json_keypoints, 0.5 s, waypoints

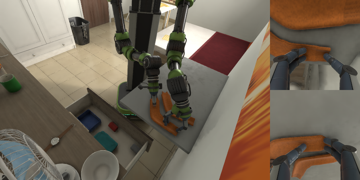R 575 49 871, 2 21 -98, -100 7 0, 46, tips 0 -32 146, 12 31 147, -12 31 146. L 742 126 871, 16 -13 -98, 65 76 0, 46, tips 0 32 146, 12 -31 147, -12 -31 147. Base. Camera 1072 -115 1487, -68 6 -73, 1 100 7
{"right": {"points": [572.8, 24.1, 988.1, 607.8, 46.7, 870.8, 542.2, 51.5, 870.7], "thumb": [0.0, -32.0, 145.6], "index": [11.5, 30.8, 146.8], "middle": [-11.5, 31.0, 146.4]}, "left": {"points": [722.9, 142.0, 988.6, 763.0, 151.2, 871.2, 720.5, 101.3, 871.1], "thumb": [0.0, 31.5, 145.8], "index": [11.5, -31.0, 146.7], "middle": [-11.5, -31.2, 147.1]}, "base": [0.0, 0.0, 0.000]}

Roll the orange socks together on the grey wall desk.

{"right": {"points": [572.2, 25.7, 980.6, 607.0, 48.0, 863.3, 541.5, 53.1, 863.2], "thumb": [0.0, -32.1, 145.6], "index": [11.5, 30.8, 147.0], "middle": [-11.5, 31.1, 146.3]}, "left": {"points": [724.2, 141.1, 983.1, 764.2, 150.3, 865.7, 721.9, 100.6, 865.6], "thumb": [0.0, 31.6, 145.8], "index": [11.5, -31.0, 147.4], "middle": [-11.5, -31.2, 147.0]}, "base": [-0.1, -0.2, 0.000]}
